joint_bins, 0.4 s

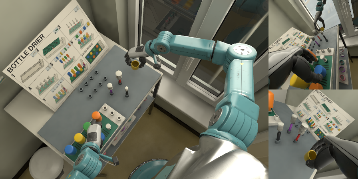R joints 15 69 -24 94 76 -40 -5, 468 -431 68, -2 9 -100, 97 24 0, 32, tips 15 24 125, 21 72 125, 4 70 125. L joints 71 20 -95 107 32 -52 53, 414 -68 93, 3 -11 -99, -64 76 -10, 54, tips 16 -12 125, 22 -81 126, 4 -81 125. Torso joints 317. Base. Camera 216 -3 1035, 18 -31 -93, -85 -53 1

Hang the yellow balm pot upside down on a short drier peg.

137 144 146 123 202 100 130 45 129 129 127 128 126 128 128 128 128 116 159 145 141 122 187 126 146 128 128 128 128 128 128 128 128 128 127 128 128 128
